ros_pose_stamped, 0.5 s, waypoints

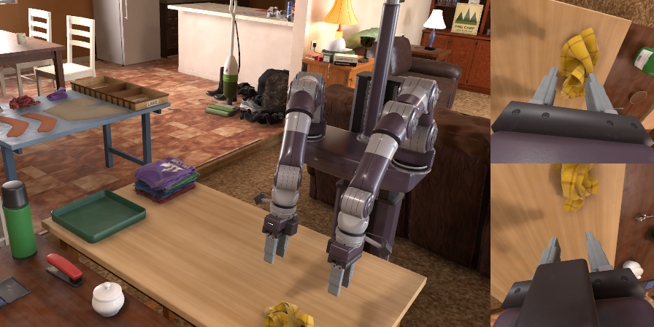R 554 19 970, 14 0 -99, 99 -1 14, 46. L 560 216 972, 14 0 -99, 99 -1 14, 47. Base. Camera 1476 576 1711, -74 -54 -40, -61 79 5
right_pose: {position: {x: 0.5537, y: 0.0191, z: 0.9701}, orientation: {x: 0.708, y: 0.703, z: 0.047, w: 0.049}}
right_gripper: {position: 0.0456}
left_pose: {position: {x: 0.5595, y: 0.2160, z: 0.9721}, orientation: {x: 0.708, y: 0.703, z: 0.050, w: 0.047}}
left_gripper: {position: 0.0469}
base: {forward: 0.0000, left: 0.0000, turn_left: 0.000}

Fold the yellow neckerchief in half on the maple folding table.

right_pose: {position: {x: 0.5538, y: 0.0192, z: 0.9619}, orientation: {x: 0.708, y: 0.703, z: 0.047, w: 0.049}}
left_pose: {position: {x: 0.5591, y: 0.2167, z: 0.9643}, orientation: {x: 0.708, y: 0.703, z: 0.051, w: 0.047}}
base: {forward: 0.0000, left: 0.0002, turn_left: 0.000}
